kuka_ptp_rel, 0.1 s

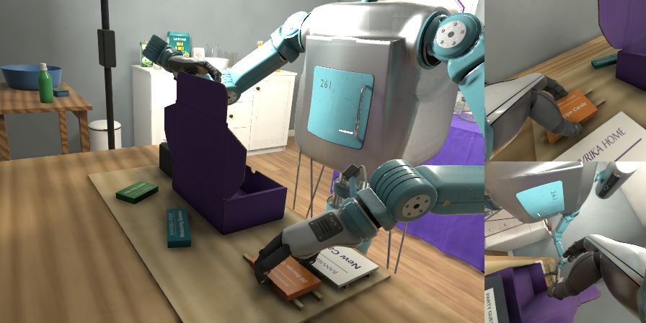R joints 42 35 -11 93 117 -99 -91, 446 -179 223, 13 67 -73, -55 66 51, 70, tips 15 5 125, 21 89 126, 4 89 125. L joints 24 48 -23 96 63 -47 16, 531 274 28, 1 -42 -91, -99 12 -6, 65, tips 15 -8 125, 21 -88 125, 4 -87 125. Torso joints 262. Base. Camera 884 626 383, -55 -76 -34, -83 56 8

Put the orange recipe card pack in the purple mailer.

R: GRIP(70.1)
L: PTP_REL {A1 0.04, A2 0.17, A3 0.08, A4 0.32, A5 -0.02, A6 -0.20, A7 0.28}
L: GRIP(49.8)
